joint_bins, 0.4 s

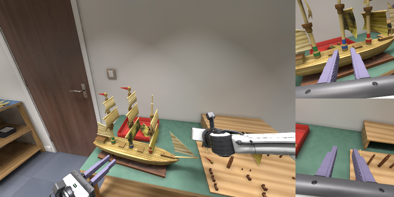R joints 103 60 -123 118 21 -68 -76, 596 -357 225, 81 -30 -50, -34 -94 0, 39. L joints 10 43 -38 103 -43 4 83, 545 106 145, 75 -66 -9, -66 -75 0, 30. Torso joints 388. Base. Camera 161 -14 622, 91 -14 -40, -15 -99 0

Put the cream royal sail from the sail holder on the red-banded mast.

95 139 129 81 95 183 134 78 129 130 127 130 128 126 129 59 126 128 128 128
